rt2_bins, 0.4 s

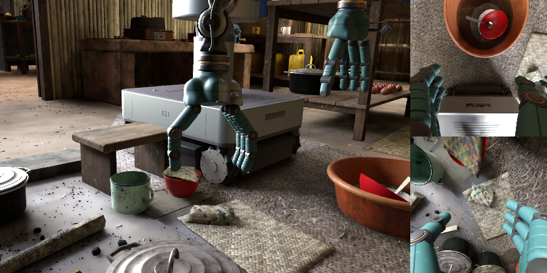R 414 -478 181, 6 -5 -100, 56 83 -1, 153, tips 0 -95 232, 37 87 234, 0 87 234, -37 87 234. L 552 0 366, 0 0 -100, 0 -100 0, 202, tips 0 120 232, 37 -117 234, 0 -117 234, -37 -117 234. Camera 1002 -1167 478, -64 73 -25, 74 67 3

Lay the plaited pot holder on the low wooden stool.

0 126 135 80 126 120 80 74 128 129 128 128 126 128 128 126 128 128 126 128 128 128 128 128 128 128 0 128 128 128 128 128 128 128 128 128 128 128 128
